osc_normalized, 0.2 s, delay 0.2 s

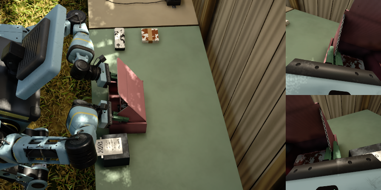R 560 -92 119, 93 -3 -38, -3 -100 0, 3. L 563 118 124, 91 2 -42, 3 -100 3, 3. Base. Camera 439 -970 1541, 12 57 -81, 99 -12 6

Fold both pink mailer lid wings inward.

[-0.009, -0.001, -0.006, 0.004, -0.023, 0.013, 0.95, -0.002, 0.009, -0.006, -0.003, -0.009, 0.005, 0.94, 0.000, 0.000, 0.000]
